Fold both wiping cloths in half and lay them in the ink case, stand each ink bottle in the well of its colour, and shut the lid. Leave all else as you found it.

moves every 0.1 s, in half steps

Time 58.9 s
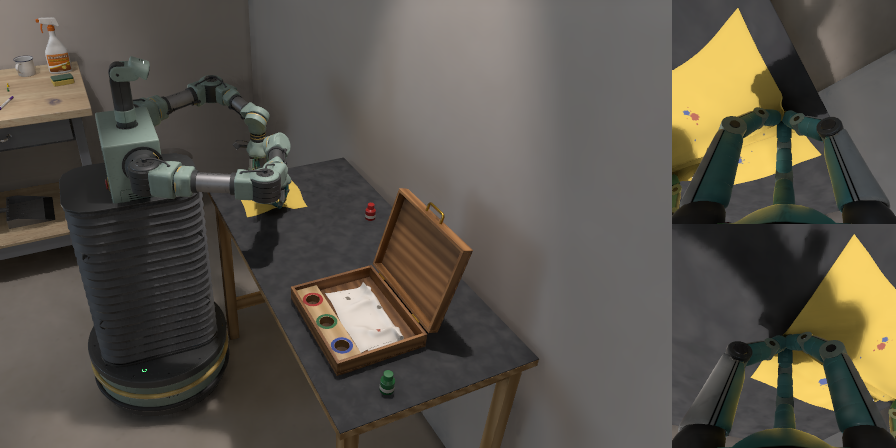C535 R456798712501600499461501592000t500495645i508504644m492506645e451737643 L432798769500600501462499593000t500506645i509493645m494497644e381731816

R502472488 L492472511498498500500
L495482505
hold
R498496498
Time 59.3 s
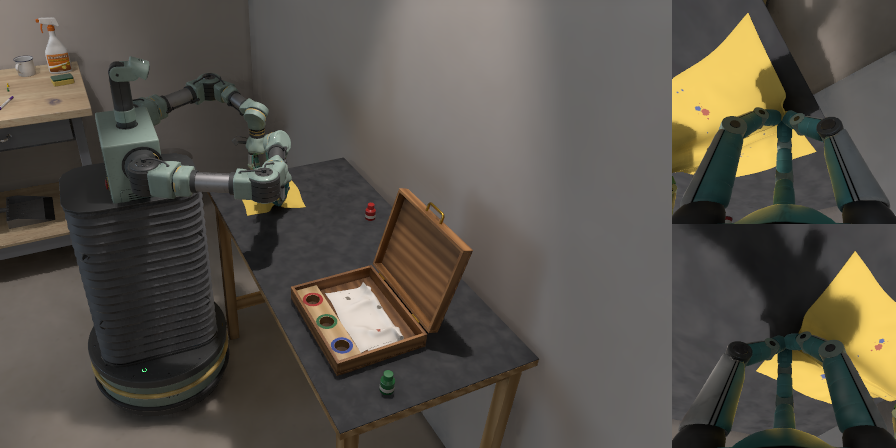C535 R456795711500600500461500592000t500495645i508504644m492506645e451735641 L431795770500600500461500592000t500506645i509493645m494497644e380729817

hold
hold
R499496496500502500500 L497496504
R501496492 L495496507
L495496507
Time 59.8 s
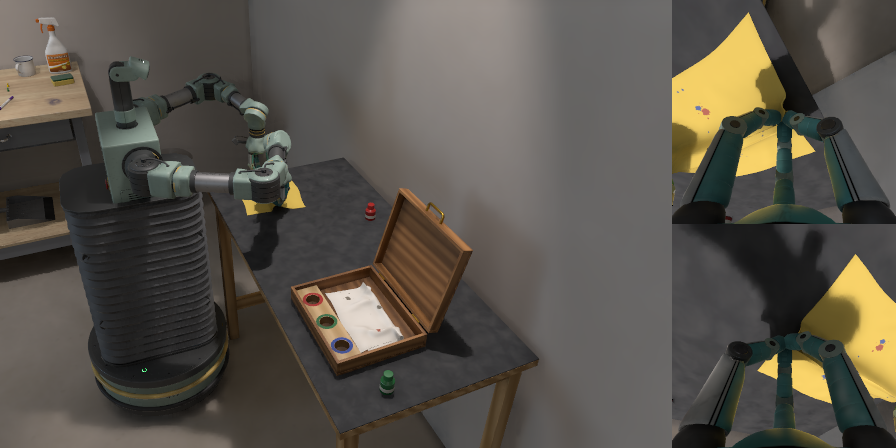C535 R456795711500600500462500592000t500495645i508504644m492506645e451735641 L431795771500600500461500592000t500506645i509493645m494497644e379729818

hold
hold
hold
R496480501 L499480496500502500500
R495460507 L501460492
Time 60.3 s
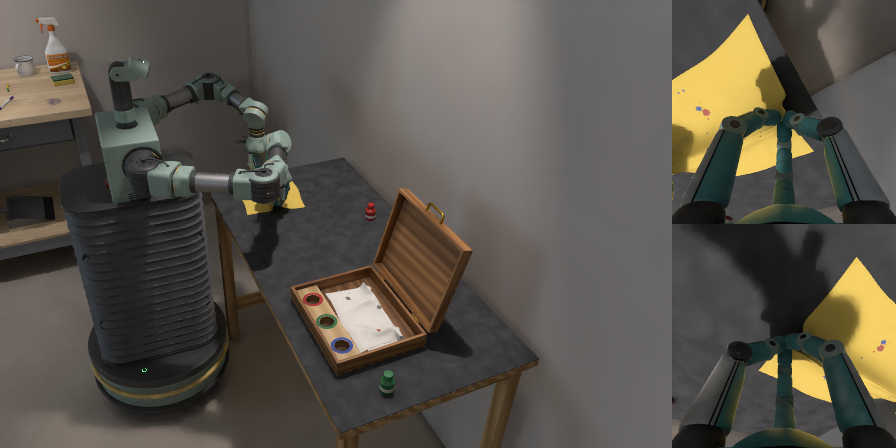C535 R456794711500600500462500592000t500496645i508504644m492506645e451735640 L431794771500600500462500592000t500506645i509493645m494497644e379728818

R494432509 L502430490
R495412505 L499412492
R490398500500500502500 L495398493
R483396495 L485396493
